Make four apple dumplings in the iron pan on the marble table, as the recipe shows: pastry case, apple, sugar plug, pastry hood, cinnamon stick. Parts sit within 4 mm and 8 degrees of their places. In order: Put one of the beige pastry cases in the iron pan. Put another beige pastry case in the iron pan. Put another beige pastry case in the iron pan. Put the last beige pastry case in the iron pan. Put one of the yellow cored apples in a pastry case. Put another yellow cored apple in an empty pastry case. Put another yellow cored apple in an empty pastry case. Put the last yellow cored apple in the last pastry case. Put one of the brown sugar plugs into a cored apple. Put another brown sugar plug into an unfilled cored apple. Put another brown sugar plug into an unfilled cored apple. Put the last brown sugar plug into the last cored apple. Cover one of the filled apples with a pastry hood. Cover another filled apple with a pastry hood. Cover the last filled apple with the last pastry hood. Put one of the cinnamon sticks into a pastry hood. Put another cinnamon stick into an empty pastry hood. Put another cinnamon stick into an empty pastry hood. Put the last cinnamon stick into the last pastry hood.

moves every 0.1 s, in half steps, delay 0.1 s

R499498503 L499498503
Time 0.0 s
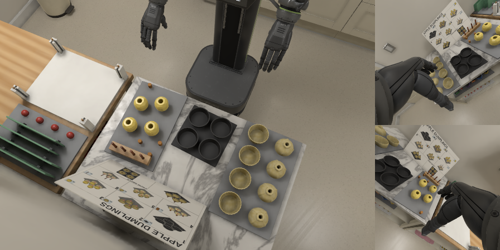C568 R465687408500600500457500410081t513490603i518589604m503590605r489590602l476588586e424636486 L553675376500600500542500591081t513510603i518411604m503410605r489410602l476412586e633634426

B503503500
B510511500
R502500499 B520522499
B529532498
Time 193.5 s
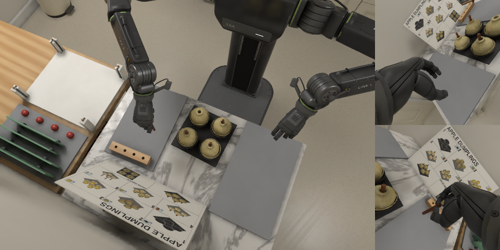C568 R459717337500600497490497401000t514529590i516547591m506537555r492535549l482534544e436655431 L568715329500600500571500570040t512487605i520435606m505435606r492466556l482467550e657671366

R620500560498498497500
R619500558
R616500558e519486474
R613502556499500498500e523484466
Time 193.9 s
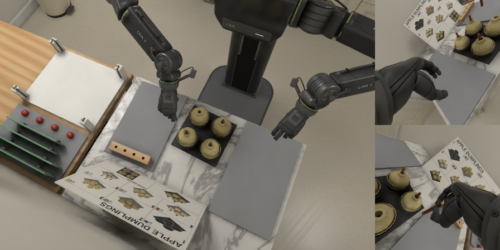C568 R479717347500600496490496401000t514529590i516547591m506537555r492535549l482534544e437653430 L568715329500600500571500570040t512487605i520435606m505435606r492466556l482467550e657671366

R595504548e524488463
R573508538499500498500e520496468
R541508523
R518508512
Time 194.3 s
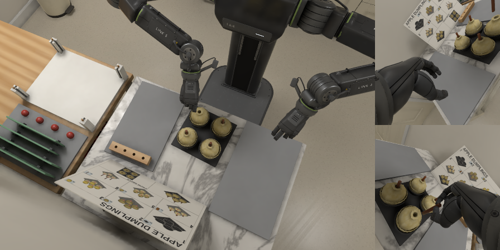C568 R496718355501600495490495401000t514529590i516547591m506537555r492535549l482534544e441651425 L568715329500600500571500570040t512487605i520435606m505435606r492466556l482467550e657671366

R506506506
hold
hold
hold
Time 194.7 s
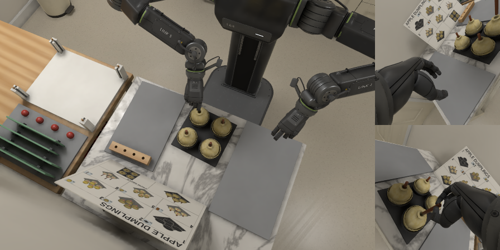C568 R499719357501600495490495401000t514529590i516547591m506537555r492535549l482534544e441651423 L568715329500600500571500570040t512487605i520435606m505435606r492466556l482467550e657671366

R498500501
hold
hold
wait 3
R502500503498500504500
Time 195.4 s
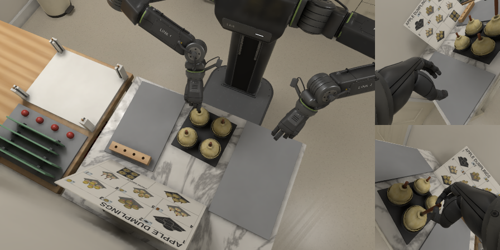C568 R499719356501600495490495401000t514529590i516547591m506537555r492535549l482534544e441651423 L568715329500600500571500570040t512487605i520435606m505435606r492466556l482467550e657671366

R502504503
R502510503498500504500
R501516502
R499526503
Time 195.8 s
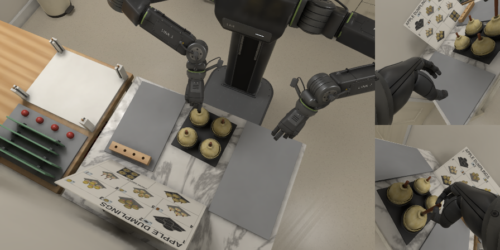C568 R499720356499600494490494401000t514529590i516547591m506537555r492535549l482534544e442651422 L568715329500600500571500570040t512487605i520435606m505435606r492466556l482467550e657671366

R499538503
R499550503
R499558503e500534481
R498550504
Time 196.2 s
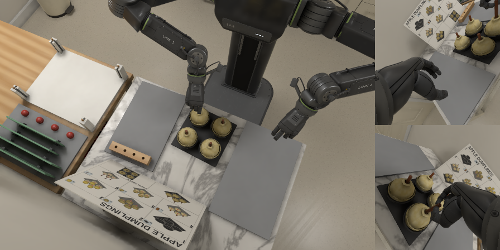C568 R499727356499600494490494401000t514529590i516547591m506537555r492535549l482534544e442655420 L568715329500600500571500570040t512487605i520435606m505435606r492466556l482467550e657671366

R498536504
R498520504t501503499i500496498m500501499r500501499l500501500
R499510503
hold
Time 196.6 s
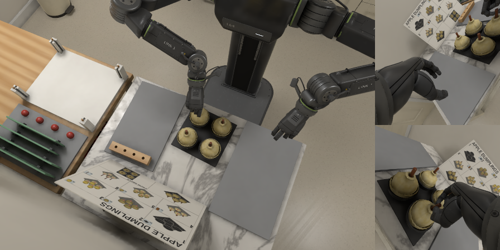C568 R499734357499600494490494401000t515529590i516547591m506537554r492535548l482534544e442660418 L568715329500600500571500570040t512487605i520435606m505435606r492466556l482467550e657670366

Rt501503499i501497498
Rt500501500i500499500
Rt500499500i500501500
R499498503t500499500
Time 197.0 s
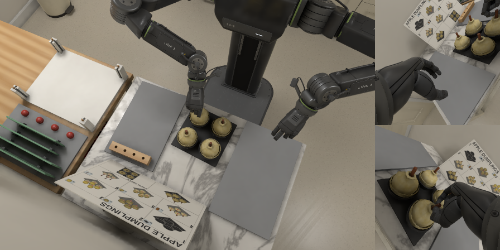C568 R499734357499600494490494401001t515529590i516547592m506538554r492536548l482535544e442660418 L568715329500600500571500570040t512487605i520435606m505435606r492466556l482467550e657670366

Rt500498500i500502500
Rt500497500i500503500
Rt500497500
Rt500499500i499504500m500499503r500499502l500499502
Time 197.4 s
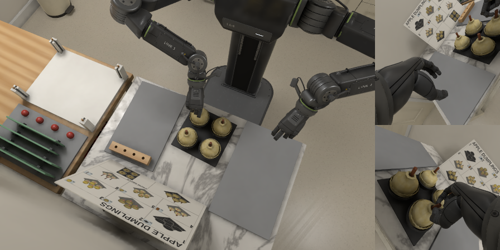C568 R499734357499600494490494401005t515526590i515550592m506538554r492536548l482535544e442660418 L568715329500600500571500570040t512487605i520435606m505435606r492466556l482467550e657670366

Rm500499506r500498503l500499503
Rm500499506r500499502l500500503
R499494503m500500505r500498503l501499504
R499478503
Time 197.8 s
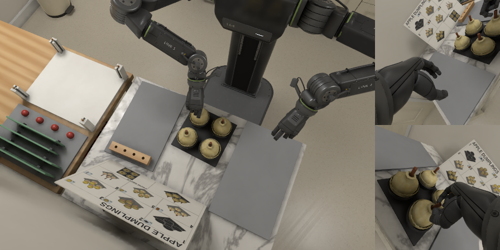C568 R499734357499600494490494401007t515526590i515553592m506536560r492534551l482534547e442660418 L568715329500600500571500570040t512487605i520435606m505435606r492466556l482467550e657670366

R496458505r500499502
R481438515r500500502
R461430528t500497500i500503500e476456566
R437436546t499491501i499508500e461464597
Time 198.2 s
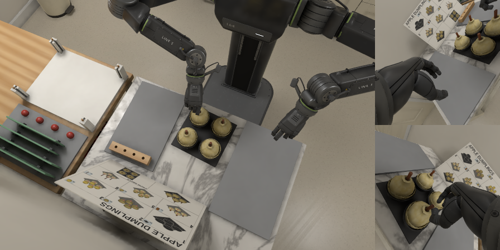C568 R497727358499600494490494401007t515526590i515553592m506537562r492533554l482533550e441657421 L568716328500600500571500570040t512487605i520435606m505435606r492466556l482467550e657670366

R418450558t499488501i499512499r500501501e457484614
R411464565t499490501e454502628
R411474565t499495500i499505500
R426480555t499498499
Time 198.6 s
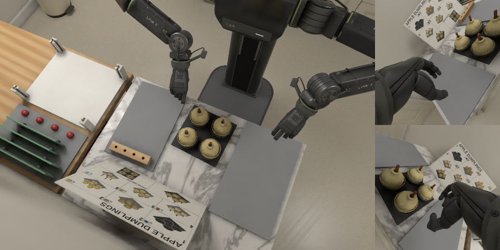C568 R484718367499600493490493401025t514514591i514565591m506537562r492533555l482533550e434653439 L568715329500600500571500570040t512487605i520435606m505435606r492466556l482467550e657671366

R440484544e477536589
R461490528e485532558
R478494517
hold
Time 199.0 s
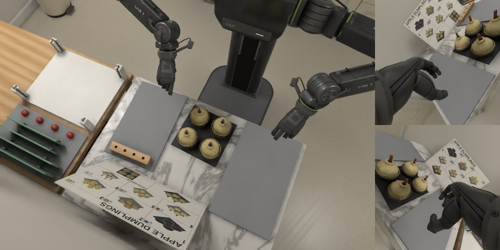C568 R474715374500600493490493401026t513513590i513566592m506537562r492534555l482533550e429658457 L568715329500600500571500570040t512487605i520435606m505435606r492466556l482467550e657671366

R496498505
hold
hold
hold
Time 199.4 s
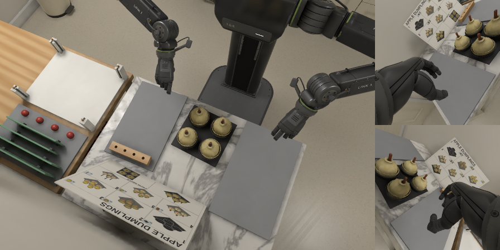C568 R473715374499600494490494401026t513513590i513566592m506537562r492534555l482533550e429659458 L568715329500600500571500570040t512487605i520435606m505435606r492466556l482467550e657671366

hold
hold
hold
hold
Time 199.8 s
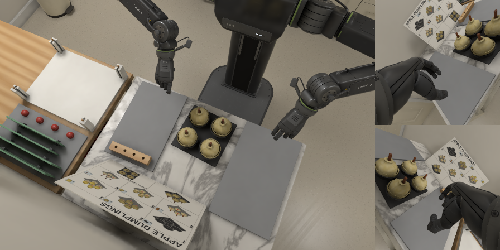C568 R473715374499600494490494401026t513513590i513566592m506537562r492534555l482533550e429659458 L568715329500600500571500570040t512487605i520435606m505435606r492466556l482467550e657671366

hold
hold
hold
hold
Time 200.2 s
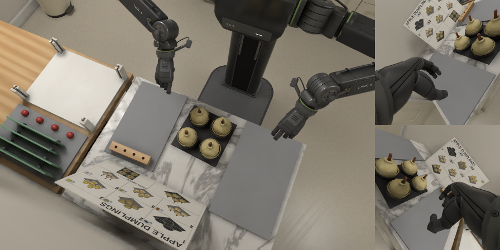C568 R473715374499600494490494401026t513513590i513566592m506537562r492534555l482533550e429659458 L568715329500600500571500570040t512487605i520435606m505435606r492466556l482467550e657671366

done
